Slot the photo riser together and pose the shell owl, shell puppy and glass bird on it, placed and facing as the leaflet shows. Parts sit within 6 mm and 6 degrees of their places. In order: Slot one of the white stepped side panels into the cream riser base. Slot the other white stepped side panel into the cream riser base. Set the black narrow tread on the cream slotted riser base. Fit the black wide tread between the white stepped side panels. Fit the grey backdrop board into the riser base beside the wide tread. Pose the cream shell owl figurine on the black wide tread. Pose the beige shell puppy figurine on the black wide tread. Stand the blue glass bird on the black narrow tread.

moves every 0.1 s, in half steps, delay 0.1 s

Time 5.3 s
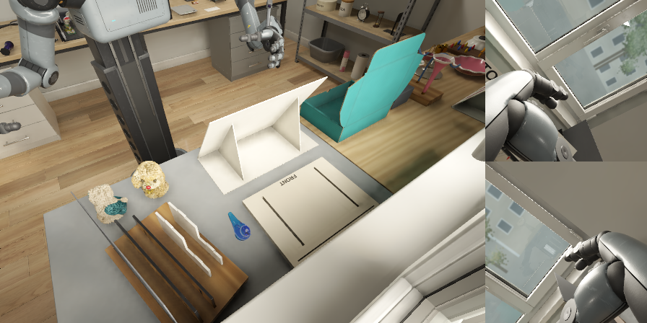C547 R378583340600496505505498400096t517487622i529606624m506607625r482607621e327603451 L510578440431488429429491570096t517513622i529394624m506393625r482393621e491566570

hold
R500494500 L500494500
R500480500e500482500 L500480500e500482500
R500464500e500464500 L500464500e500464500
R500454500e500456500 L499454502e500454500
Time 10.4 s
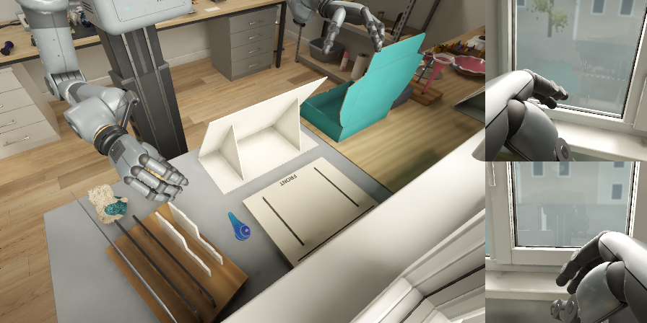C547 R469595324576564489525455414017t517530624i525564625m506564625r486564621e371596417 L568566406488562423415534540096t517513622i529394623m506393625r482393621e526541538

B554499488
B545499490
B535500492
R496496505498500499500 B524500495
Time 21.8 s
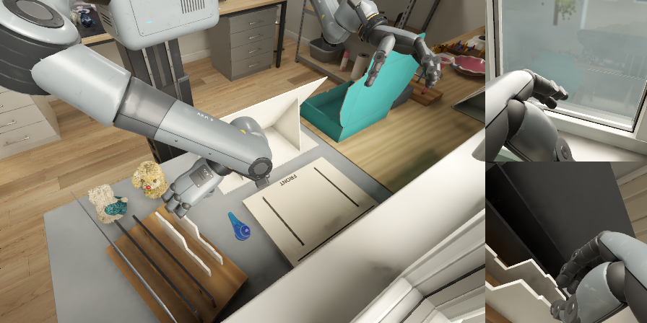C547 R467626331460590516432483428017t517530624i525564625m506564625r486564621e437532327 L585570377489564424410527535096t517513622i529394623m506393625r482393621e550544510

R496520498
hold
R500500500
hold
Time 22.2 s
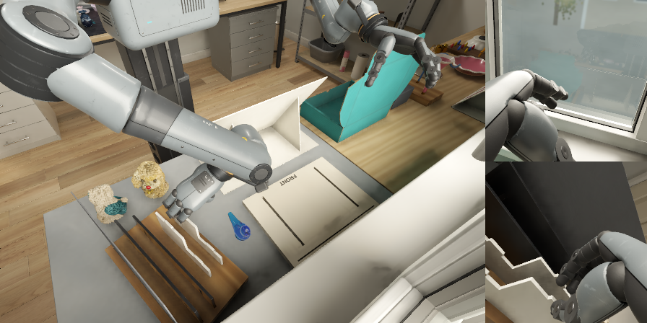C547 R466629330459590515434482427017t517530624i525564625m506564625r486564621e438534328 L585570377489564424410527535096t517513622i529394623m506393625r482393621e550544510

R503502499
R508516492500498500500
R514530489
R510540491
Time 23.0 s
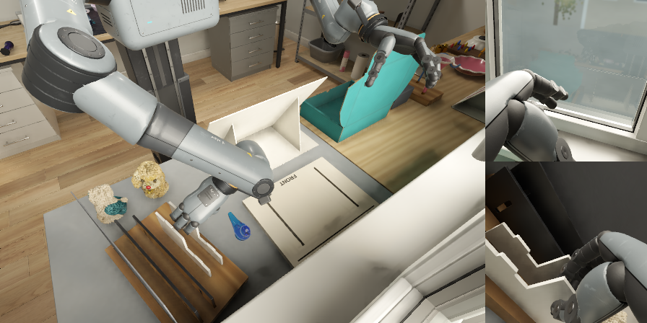C547 R468640328459590514435482426017t517530624i525564625m506564625r486564621e441541331 L585570377489564424410527535096t517513622i529394623m506393625r482393621e550544510

R500506500500500500500
hold
hold
Rt500503500i500496500m500497500r500497500
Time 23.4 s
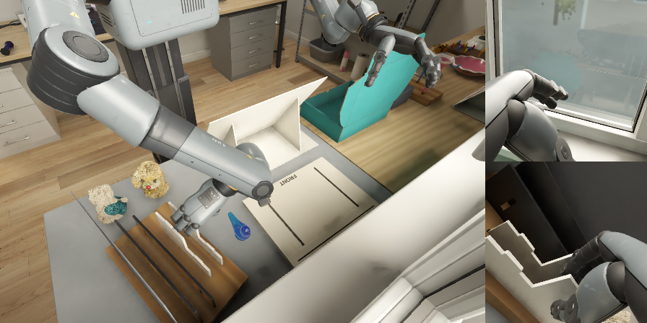C547 R469641328459590514435482426017t517530624i525564625m506564625r486564621e442542331 L585570377489564424410527535096t517513622i529394623m506393625r482393621e550544510

Rt500505500i499494500m500495500r500494500
Rt500505500i499494500m500495500
Rt500505500i499493500m500495500r501494500
Rt500504500i499493500m500495500r500499499
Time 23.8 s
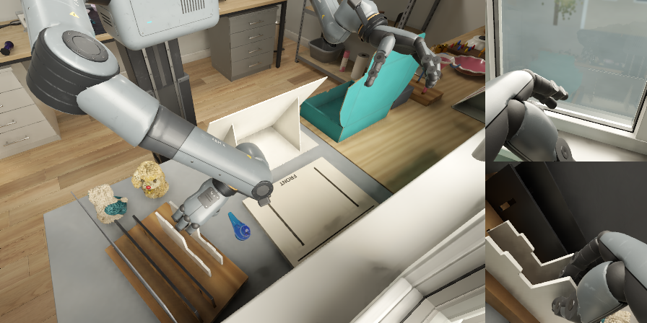C547 R468641328459590514435482426007t517535624i524558625m506559625r486559622e442542331 L585570377489564424410527535096t517513622i529394623m506393625r482393621e550544510

Rt500504500i500498499m500499499r500500499
R499498502t500501500i500496499m500499500r500498499
R499486502t502516494i499488495m500495497r500498499
R500472500t504530485i498479491m500489495r500496499
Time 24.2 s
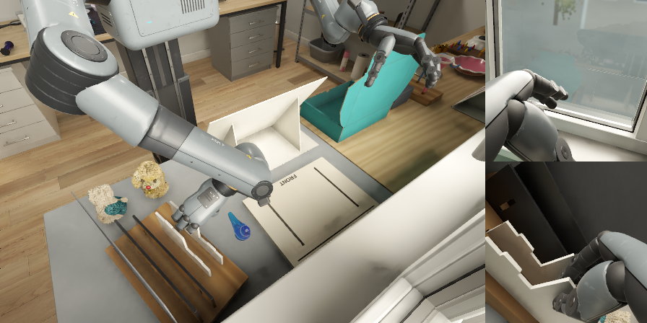C547 R468641328459590514435482426004t517537624i524556626m506558625r486559621e441542331 L585570377489564424410527535096t517513622i529394623m506393625r482393621e550544510

R502460501t506539476i498474486m500487493r500495498
R500452500t506538478
R500448500i498473486m500487494r500495498
R500448500
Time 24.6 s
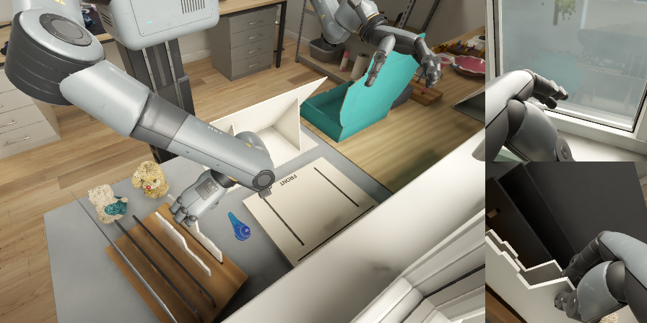C547 R468632328459590514435482426000t516539623i524555625m506556624r486558620e440536329 L585570377489564424410527535096t517513622i529394623m506393625r482393621e549544510

R500452500t507537478e501460494
R501462498e505460498
R500478500e503474499
Re506492501
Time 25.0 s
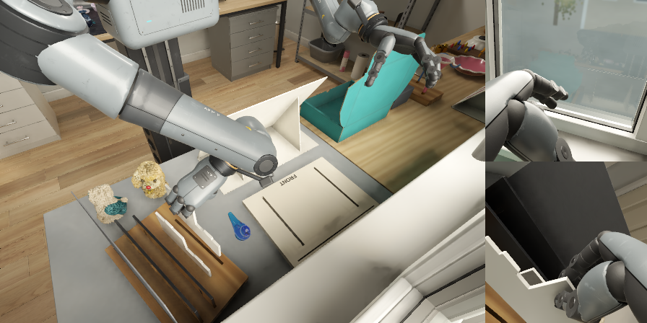C547 R469622328459590514435482426000t516539623i524555625m506556624r487557620e439528327 L585570377489564424410527535096t517513622i529394623m506393625r482393621e549544510

hold
R501498498
hold
hold
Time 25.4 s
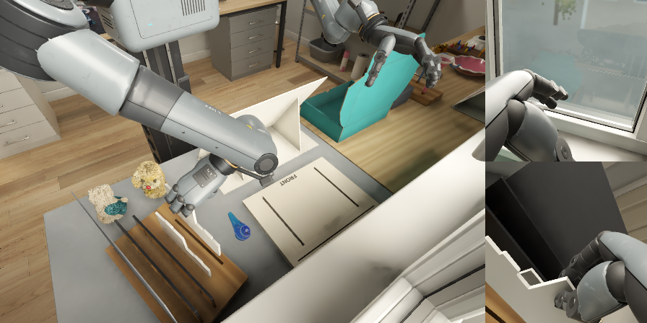C547 R469622328459590514435482426000t516539623i524555625m506556624r487557620e439527327 L585570377489564424410527535096t517513622i529394623m506393625r482393621e550544510

L500480500
L500458500
L500438500
L504432500501502498500
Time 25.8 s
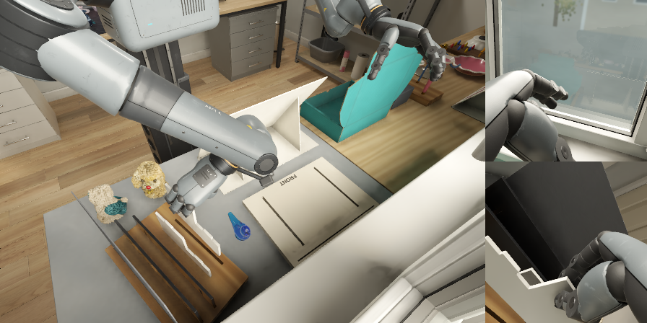C547 R469622328459590514435482426000t516539623i524555625m506556624r486557620e439527327 L585565377489564424410527535096t517513622i529394623m506393625r482393621e551541510

L519448495505512493500
L537470490508520486500
L543502491509522480500
L536530492507518479500
